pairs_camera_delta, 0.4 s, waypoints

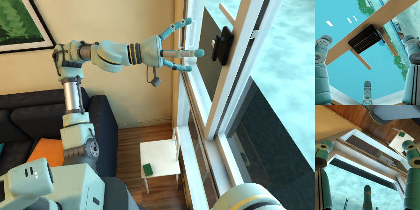R 120 289 379, 5 64 77, -10 -76 64, 142, tips 0 -82 147, 71 41 147, -71 41 147. L 99 -167 530, 99 -11 2, 4 56 83, 142, tips 0 82 146, 72 -41 146, -71 -41 146. Camera 1936, -5 -64 -77

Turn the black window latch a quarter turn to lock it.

R: position x=+1 y=+1 z=+0 rotation rx=+0.0 ry=+0.1 rz=+0.1 | L: position x=-56 y=+18 z=+10 rotation rx=+0.3 ry=-0.3 rz=+0.2 thumb thumb_x=+0 thumb_y=+0 thumb_z=+0 index index_x=+0 index_y=+0 index_z=+0 middle middle_x=+0 middle_y=+0 middle_z=+0
